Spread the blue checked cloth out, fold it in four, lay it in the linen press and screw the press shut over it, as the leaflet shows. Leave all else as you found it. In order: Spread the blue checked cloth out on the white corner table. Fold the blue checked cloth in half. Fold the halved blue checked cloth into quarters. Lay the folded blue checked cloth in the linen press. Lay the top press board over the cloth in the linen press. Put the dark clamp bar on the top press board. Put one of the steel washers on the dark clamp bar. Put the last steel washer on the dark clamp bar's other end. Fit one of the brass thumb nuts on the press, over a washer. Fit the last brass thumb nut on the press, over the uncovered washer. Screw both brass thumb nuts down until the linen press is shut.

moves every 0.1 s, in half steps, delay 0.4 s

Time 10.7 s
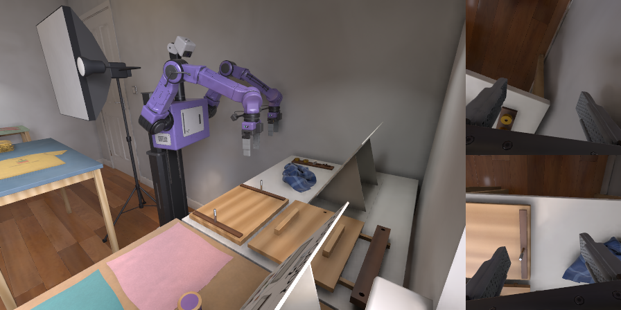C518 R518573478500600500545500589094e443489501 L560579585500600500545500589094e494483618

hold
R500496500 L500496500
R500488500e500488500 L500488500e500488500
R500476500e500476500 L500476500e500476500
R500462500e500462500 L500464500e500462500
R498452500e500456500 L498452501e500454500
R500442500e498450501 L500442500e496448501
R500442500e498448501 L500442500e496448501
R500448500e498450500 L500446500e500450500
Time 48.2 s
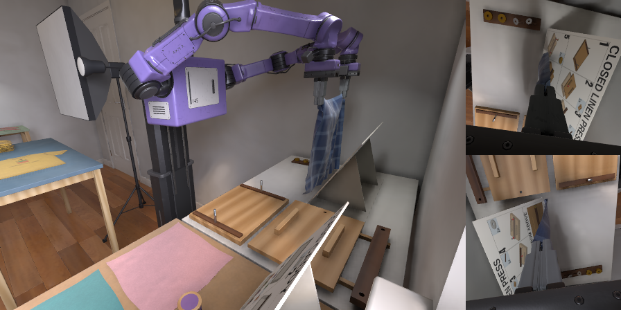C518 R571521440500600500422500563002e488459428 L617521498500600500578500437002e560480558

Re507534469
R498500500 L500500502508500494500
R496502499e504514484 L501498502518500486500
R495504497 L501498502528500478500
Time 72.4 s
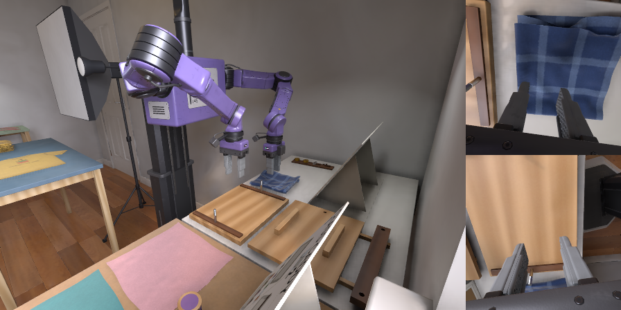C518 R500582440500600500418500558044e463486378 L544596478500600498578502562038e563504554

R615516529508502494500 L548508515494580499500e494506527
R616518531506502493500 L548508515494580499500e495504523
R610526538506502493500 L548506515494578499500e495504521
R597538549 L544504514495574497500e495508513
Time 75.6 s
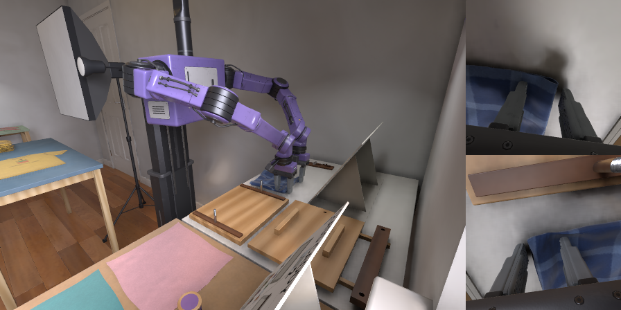C518 R551612463506600508421500561040e491516413 L568611486493599492579501439043e560512560

hold
hold
hold
L501510502500500502490
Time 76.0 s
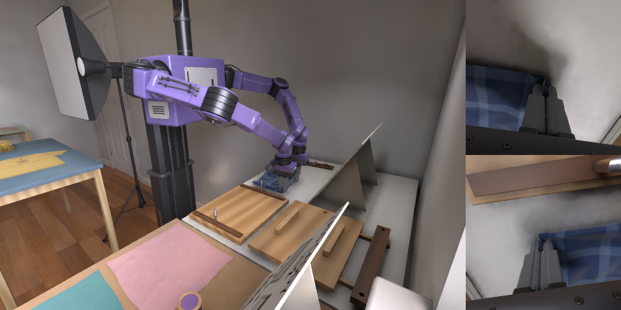C518 R550612463506599508421500561004e491516413 L568611486494600492579500439006e560512560

Le497510503
hold
hold
hold
hold
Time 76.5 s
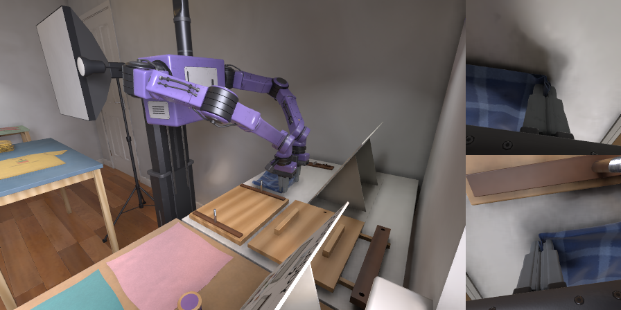C518 R550612463506599508421500561004e491516413 L568611485494599491579500439004e560512560

R500496498 L501502504
R498484500 L499488506
R498466501 L496470507
R493450503 L494452507
R493444504e498466481 L492444506
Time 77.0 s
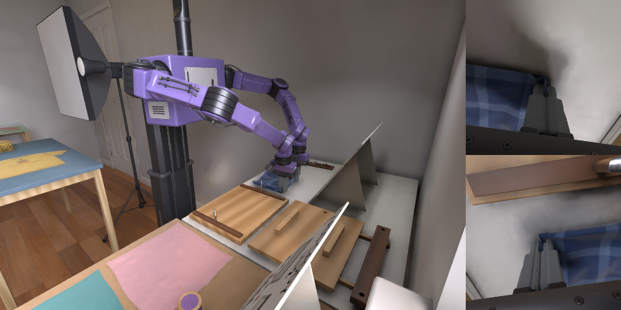C518 R550612463506599508421500561004e491515413 L568611485494599491579500439004e560512560

R493448504 L492450506
R495464503 L495464503
R498482501
hold
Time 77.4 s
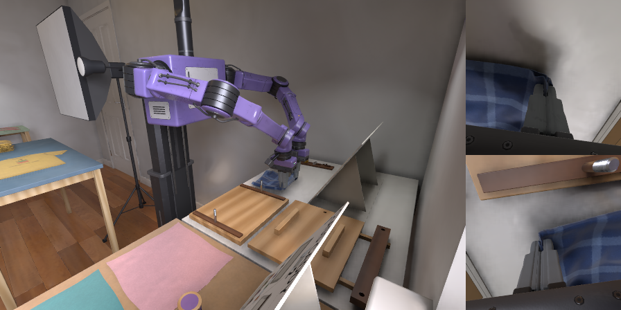C518 R550604464506599508421500561004e491510410 L567604487494599491579500439003e560508564

hold
hold
R500478498 L500478500
R500452498 L502452500e497486514
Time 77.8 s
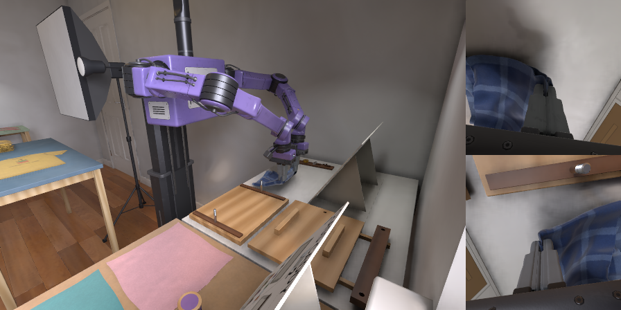C518 R549599464506600508421500561004e491507409 L567599487493599492579500439003e560506565

R503416497500502500500e492450480 L505416497500502498500e497470520
R501394496500504500500e490440479 L505394497e497460520
R501378496e490432479 L505378495502504500500e498454518
R501374496500504502500e489430485 L505372495502504500500e498456516
R500372490e485432484 L505372489502504500500
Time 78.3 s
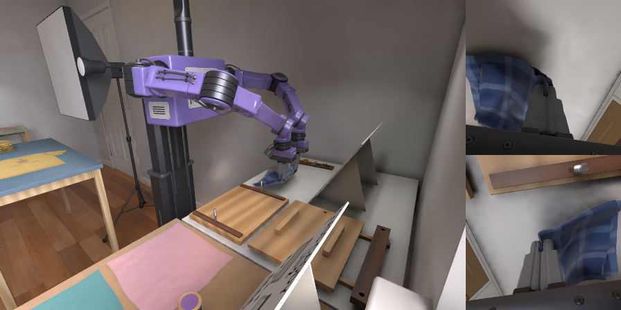C518 R549594464506599508421500561004e491502407 L567594487494599491579500439003e560503568

R496376481500504502500e476432478 L501376480
R483390457e463438463 L486388456502504500500
R471410432e449448447 L473406430
R456440406e432466429 L459438404
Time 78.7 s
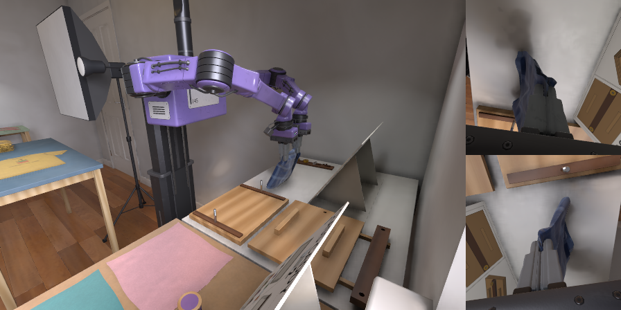C518 R550571463507599508422500563004e488489403 L568571486494599492578499437003e559495571

R448470389e423484423 L450468390
R445492383500502502500e416498421 L445490383
R443502382e412504428 L444500380
R443506382e410510436 L443506382
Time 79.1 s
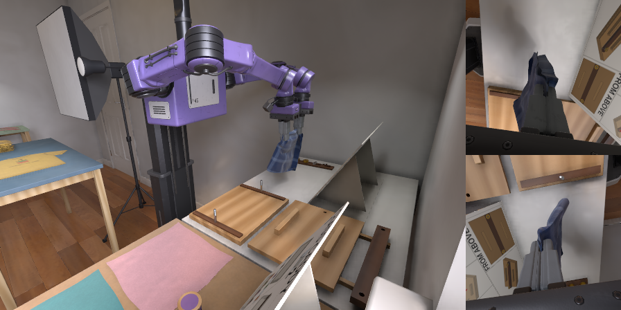C518 R547551455507599508423500564004e479479394 L565552477494600492577500436003e561487562

R443508384e405516441 L443508384498500500500
R443512384e405520449 L443514384
R440520388e407524458 L440522386
R438536393 L438536393
